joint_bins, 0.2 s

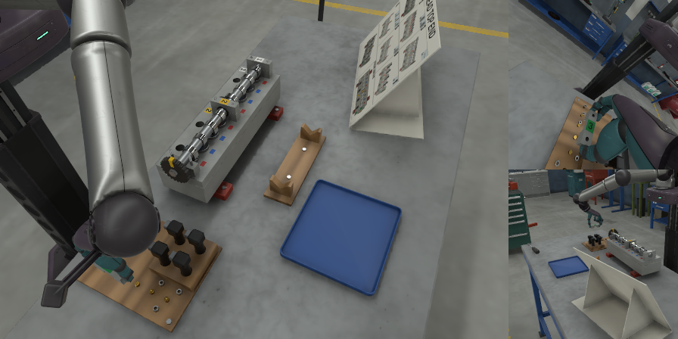R joints -7 90 -63 59 52 96 142, 508 -202 993, 1 0 -100, -99 13 -1, 57, tips 15 11 125, 25 87 125, 6 77 125, -10 42 56, -22 42 51. Torso joints 920. Base. Camera 879 -331 1568, -33 56 -76, 89 45 -5

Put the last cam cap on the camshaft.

133 124 131 128 136 136 151 112 129 128 128 128 128 128 128 128 128 128 129 127 128 128 128 128 128 128 128
